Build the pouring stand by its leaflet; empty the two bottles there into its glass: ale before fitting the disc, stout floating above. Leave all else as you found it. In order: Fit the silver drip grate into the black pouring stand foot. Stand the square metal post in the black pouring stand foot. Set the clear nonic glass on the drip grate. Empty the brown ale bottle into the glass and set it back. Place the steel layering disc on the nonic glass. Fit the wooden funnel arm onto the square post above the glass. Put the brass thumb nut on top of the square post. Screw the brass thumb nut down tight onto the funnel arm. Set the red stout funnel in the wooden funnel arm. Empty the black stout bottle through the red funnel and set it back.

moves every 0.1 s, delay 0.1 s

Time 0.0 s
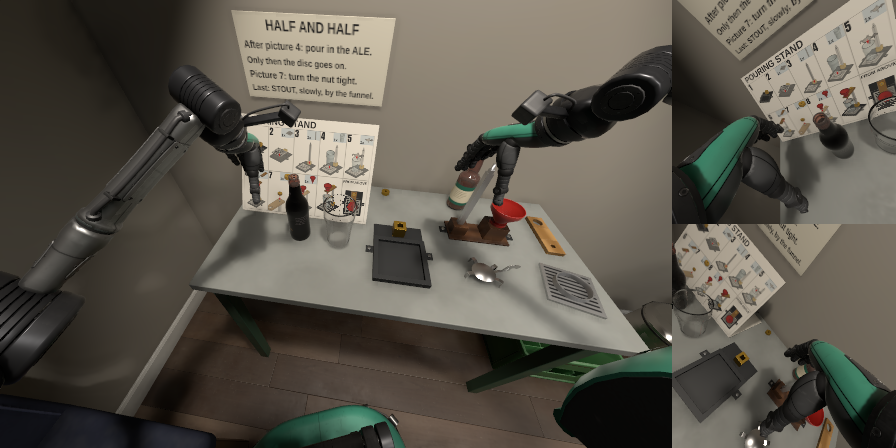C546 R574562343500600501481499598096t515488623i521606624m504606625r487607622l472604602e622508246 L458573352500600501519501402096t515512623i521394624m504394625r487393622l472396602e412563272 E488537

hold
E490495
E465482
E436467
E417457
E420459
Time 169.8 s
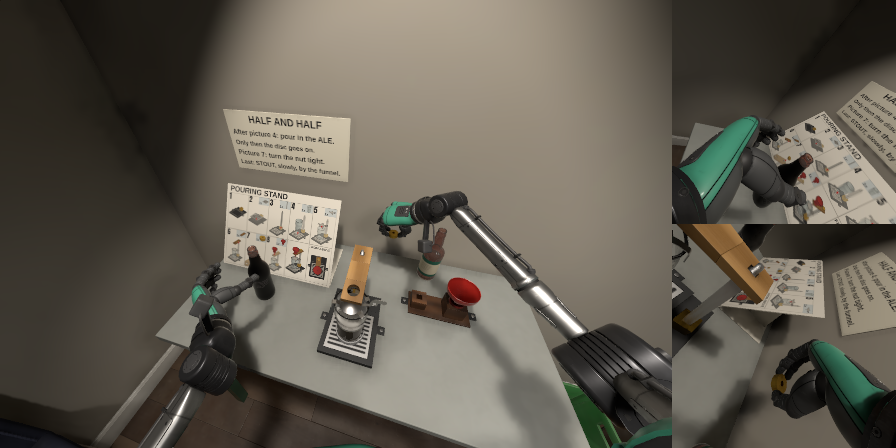C539 R545612378518590540410498544022t515528624i524564625m506566625r490543556l478542551e591583275 L439606334526527593596502472088t515505624i521402626m504402625r487402621l472403606e419602205 E496537

R500479500e499476499 L500480500e501478500
R500479500t501512497i499493498m500495498e498476499 L500480500e501478500
R500480500t501513497i499492498m500494498e499476499 L500479500e500478500
R500482500t501515496i499491498m500493498e499477499 L500481499e501478499
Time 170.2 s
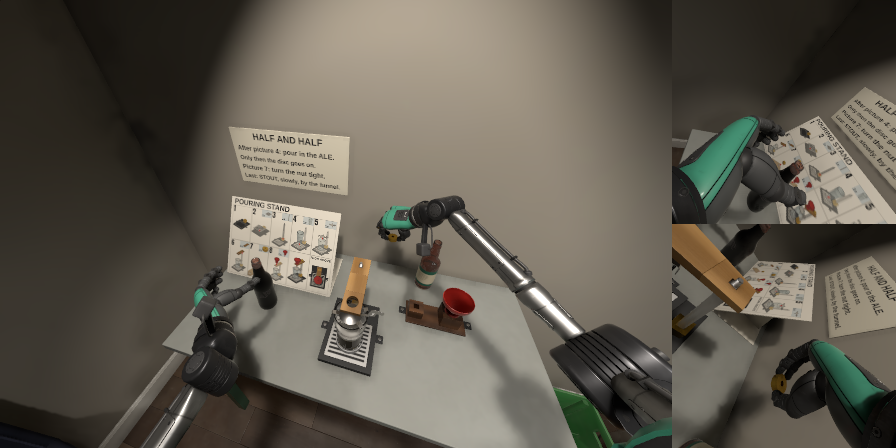C538 R545613380518590540410498544022t515528624i524564625m506566625r490543556l478542551e590583277 L439608336526527593596502472088t515505624i521402626m504402625r487402621l472403606e419603207 E496537

R501486500t501516496e498479499 L500486499e501479499
R500492499i498491497e498487499 L500492500499500500500e501486499
Rm500493497e499495500
hold
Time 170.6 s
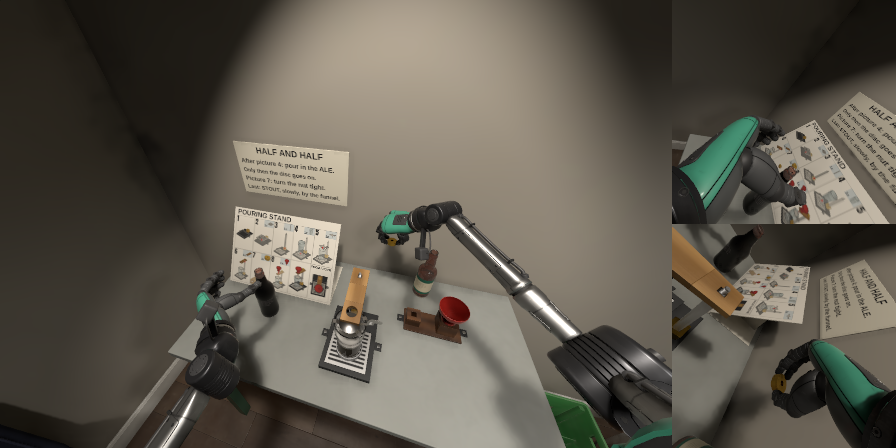C537 R545616382518590540410498544021t515528624i524564626m506566625r490543556l478542551e589583277 L439610337526527593596502472088t515505624i521402626m504402625r487402621l472403606e420604208 E496537

R500499501500500500500 L500500500
hold
hold
E497507
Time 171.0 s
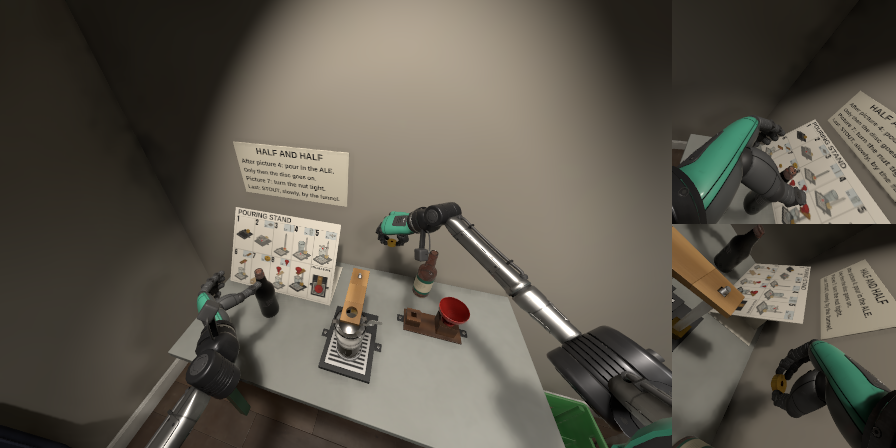C537 R545616381518590540410499544022t515528624i524564625m506565625r490543556l478542551e589583277 L439610337526527593596502472088t515505624i521402626m504402625r487402621l472403606e420604208 E496537

E488528
E476558
E467582
E465587
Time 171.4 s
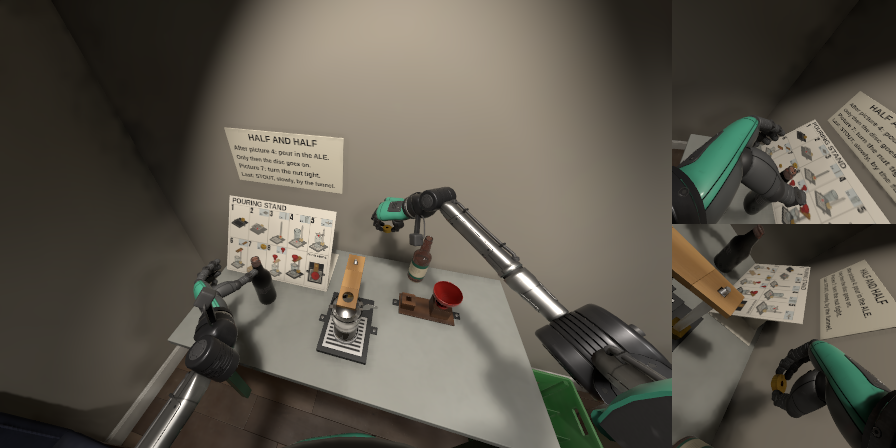C542 R539614384517590540409499541022t515528624i524564625m506565625r490543556l478542551e588581281 L435608336523527593597502476088t515505624i521402626m504402625r487402621l472403606e421602206 E494542

E473568
hold
hold
hold
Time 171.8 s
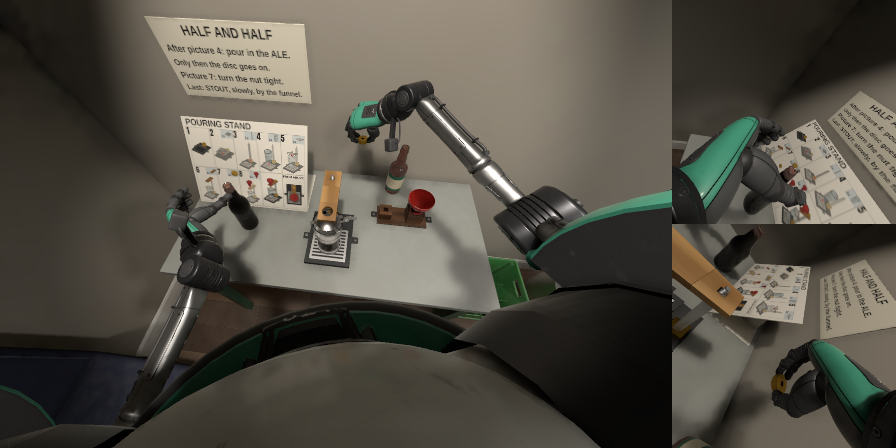C560 R520608392512590542405499530022t515528624i524564625m506565625r490543556l478542551e580575296 L422602332512527595599502488088t515505624i521402626m504402625r487402621l472403606e424596201 E487559

hold
hold
Rt503516495
hold
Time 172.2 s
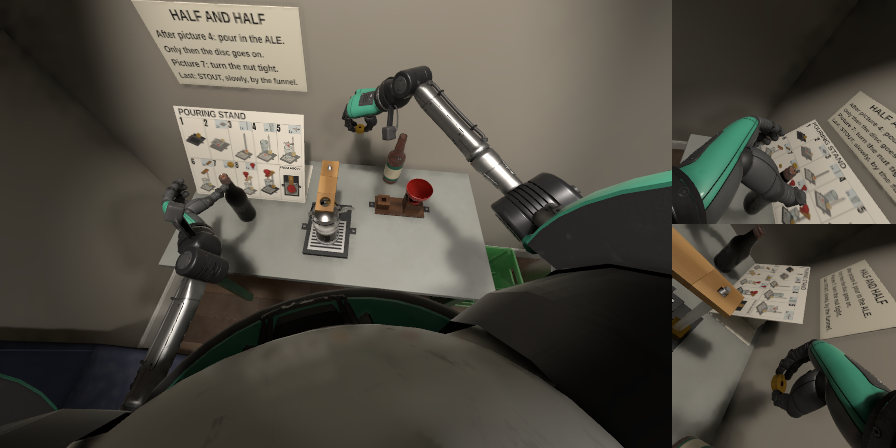C561 R519608392511590542404499529022t515528624i524564625m506565625r490543556l478542551e580575297 L421602332511527596599502488088t515505624i521402626m504402625r487402621l472403606e424595201 E486560

R496498494500502500500
R490498485500505500500
R481495473500509500500
R473491463500513500500
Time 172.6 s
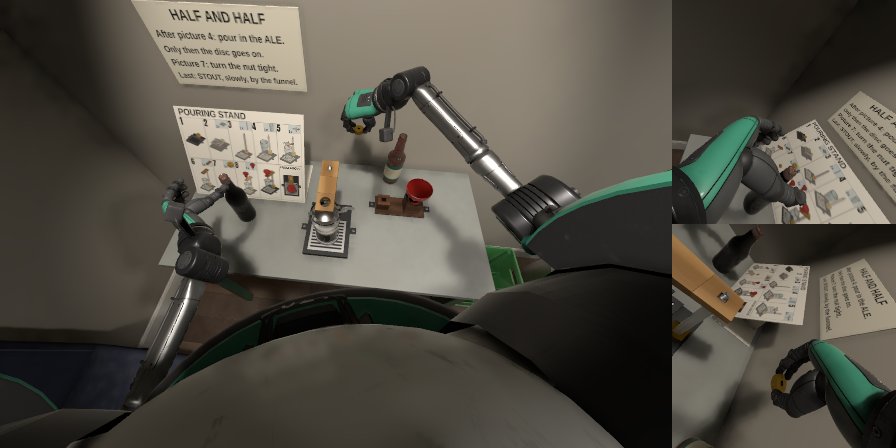C561 R517607390513590542405499532021t516528624i524564625m506565625r490543556l478542551e580576296 L421602331511527596599502488088t515505624i521402626m504402625r487402621l472403606e424595201 E486560

R468489457500515500500
R466490455500516500500
R467494457500516500500t500516495
R468498459500516500500
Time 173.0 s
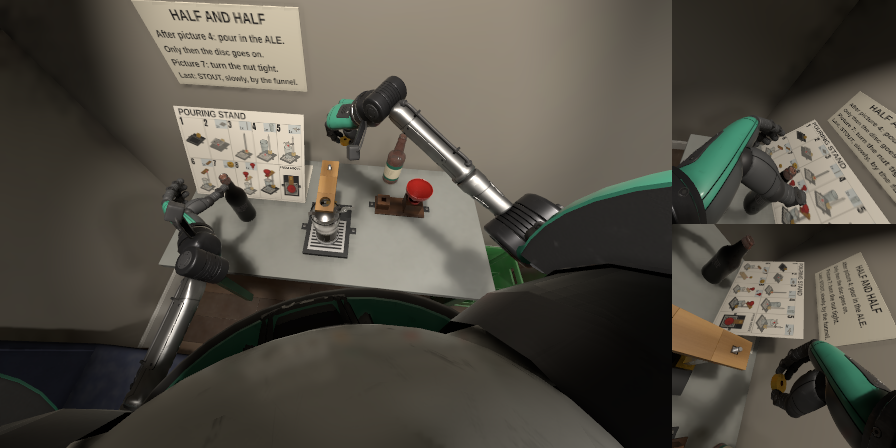C561 R505604374520590539413498550021t516528624i524564625m506565625r490543556l478542551e578582291 L421602332511527596599502488088t515505624i521402626m504402625r487402621l472403606e424595201 E486560

R475502467500514500500
R484505478500510500500
R493505489500506500500
R498503495
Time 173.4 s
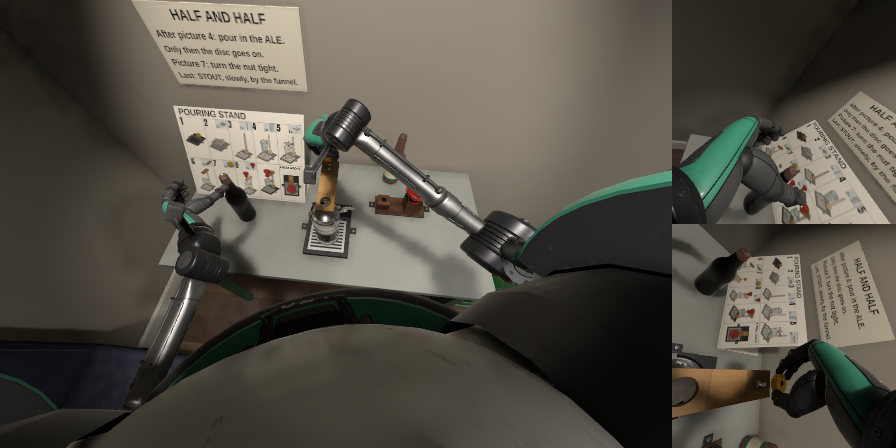C561 R495605360527590534424498565021t515529624i524564625m506565625r490543556l478542551e570588287 L421602332511527596599502488088t515505624i521402626m504402625r487402621l472403606e424595201 E486560

R500501498
hold
hold
hold
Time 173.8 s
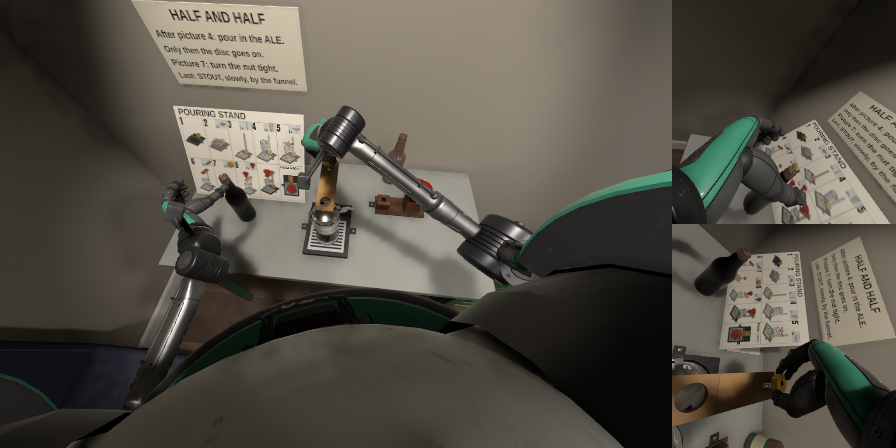C561 R495606359528590534426498567021t515529624i524564625m506565625r490543556l478542551e569588286 L421602332511527596599502488088t515505624i521402626m504402625r487402621l472403606e424595201 E486560

hold
hold
R501501501
R501502501501500501500
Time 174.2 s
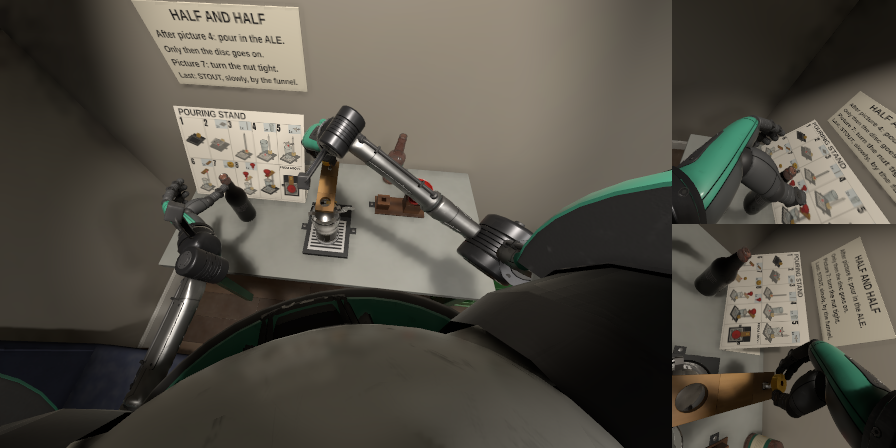C561 R495606359528590534426498567021t515529624i524564625m506565625r490543556l478542551e569588286 L421602332511527596599502488088t515505624i521402626m504402625r487402621l472403606e424595201 E486560

R502503501
R503504500502500501500
R503505501502500501500
R502505501502500501500
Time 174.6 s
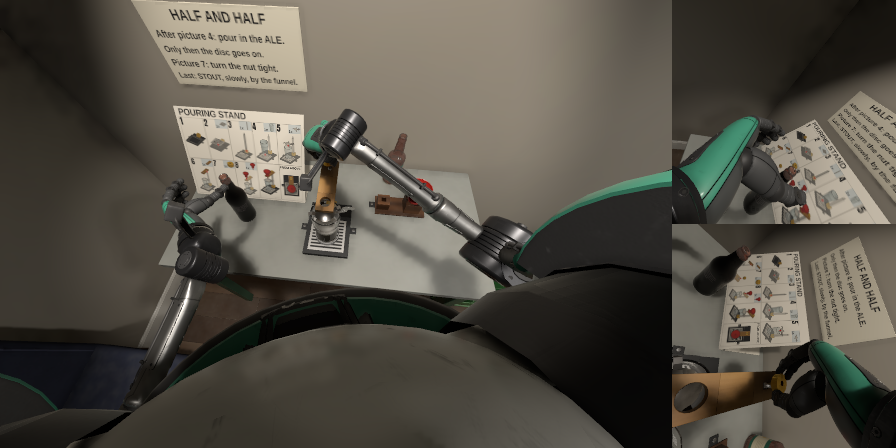C561 R495607359527590535426497567021t515529624i524564625m506565625r490543556l478542551e570589285 L421602332511527596599502488088t515505624i521402626m504402625r487402621l472403606e424595201 E486560

R501505501
R500506500
R500506499
R500505499
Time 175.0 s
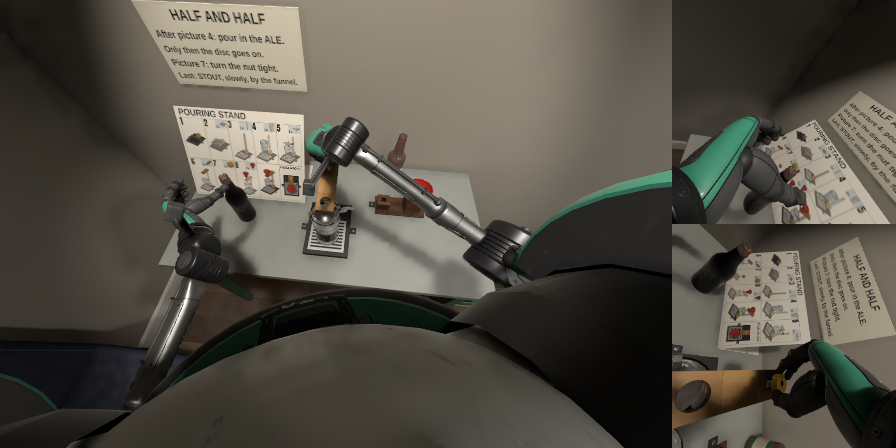C561 R496610359526589537426494567021t515529624i524564625m506565625r490543556l478542551e571589284 L421602332511527596599502488088t515505624i521402626m504402625r487402621l472403606e424595201 E486560

R500505500
R500505500
R500504499
R500499500
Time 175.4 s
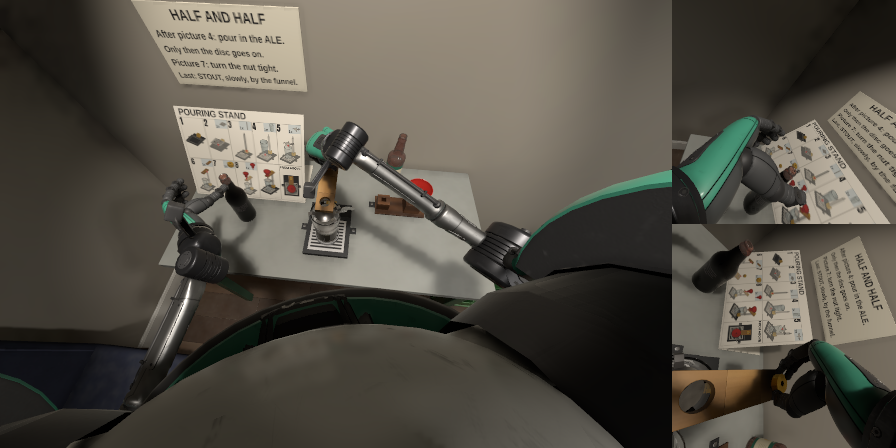C561 R496611360526589537426494567021t515528624i524564625m506565624r490543556l478542551e571589283 L421602332511527596599502488088t515505624i521402626m504402625r487402621l472403606e424595201 E486560

hold
hold
hold
hold
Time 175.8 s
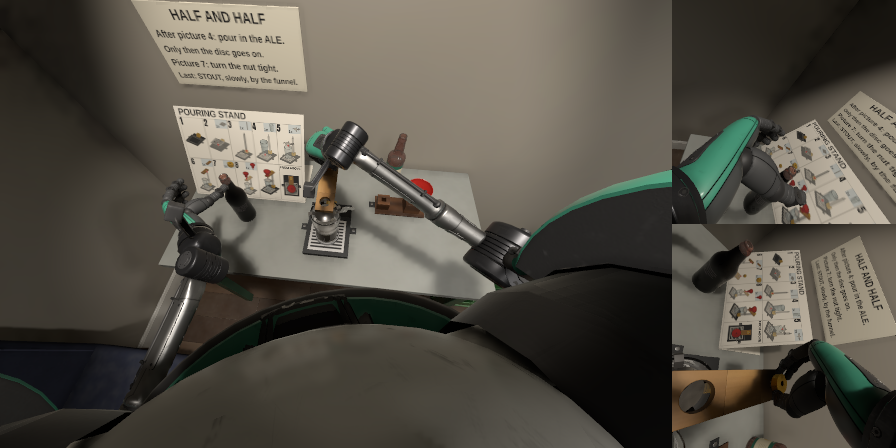C561 R496611360526589537426494567021t515528624i524564625m506565624r490543556l478542551e571589283 L421602331511527596599502488088t515505624i521402626m504402625r487402621l472403606e424595201 E486560

hold
Rt501508498i499496499m500496498
Rt499500500i500499500m500499500
Rt500499500i500501500m500501500
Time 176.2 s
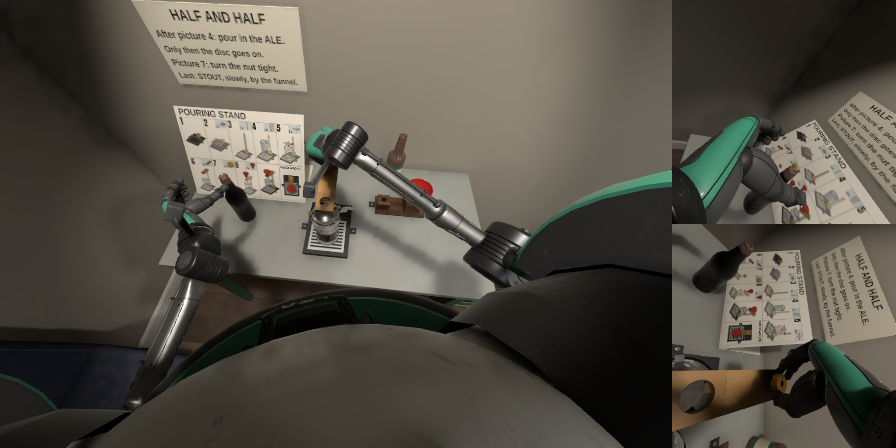C561 R496611360526589537426494567022t515528624i524564625m506565624r490543556l478542551e571589283 L421602332511527596599502488088t515505624i521402626m504402625r487402621l472403606e424595201 E486560

Rt500499500i500502500m500502500
Rt500499500i500503500m500503500
Rt500498500i500503500m500503500
Rt500494500i500507500m500506500r500498503l500499503
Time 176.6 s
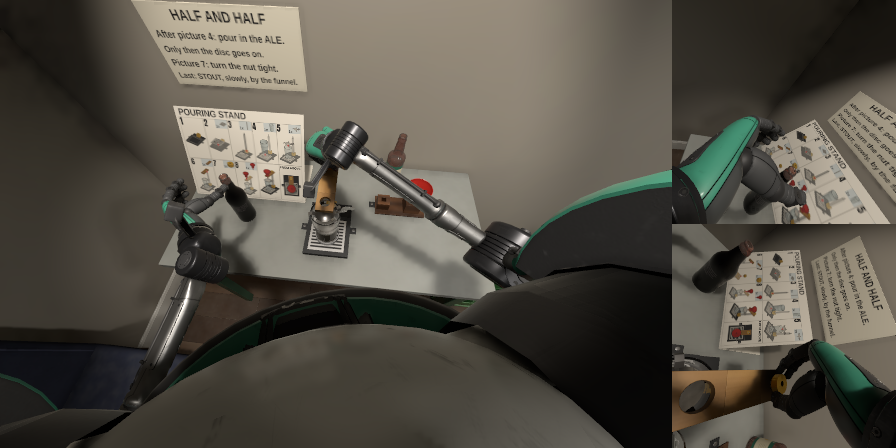C561 R496611360526589537426494567026t515526624i524567625m506568625r490543556l478542551e571589283 L421602332511527596599502488088t515505624i521402626m504402625r487402621l472403606e424595201 E486560

Rt500494500i500507500r500497504
Rm500504501r500498506l501498506
Rr500500504l501499503
R501499499498500501500r500500503l500500503
